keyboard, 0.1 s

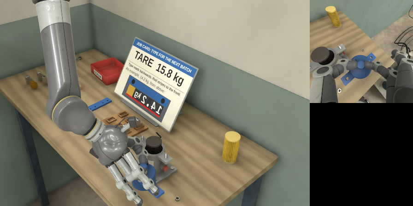R -25 700 711, 70 72 -1, -1 0 -100, 15, tips 0 -22 157, 30 94 176, 0 16 159, -30 94 176. Base. Camera 818, 0 56 83, 100 0 0

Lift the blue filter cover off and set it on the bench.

> a1 f11 s2 x14
